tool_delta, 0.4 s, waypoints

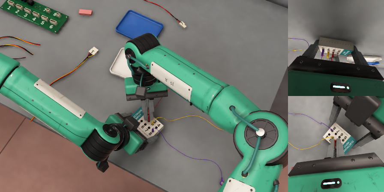R -10 906 358, 5 87 -50, -99 0 -11, 4. L -33 935 330, 43 79 45, -72 0 70, 89. Camera 956, -2 91 42, 100 3 0

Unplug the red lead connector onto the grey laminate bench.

R510493480499477490496 L501500501500500500490
